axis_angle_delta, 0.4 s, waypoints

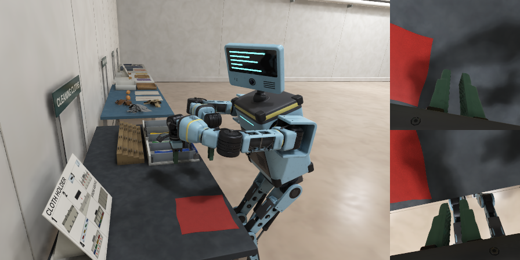R 364 54 175, 0 0 -100, 2 -100 0, 14. L 554 60 174, 0 0 -100, 1 -100 0, 14. Base. Camera 742 1143 743, -24 -91 -34, -97 24 4

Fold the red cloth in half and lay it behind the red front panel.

right position: 0.1 -0.1 0.0
left position: 0.1 -0.1 0.0; rotation: 0.77 0.63 -0.02 0.1
base: -0.4 5.1 0.0
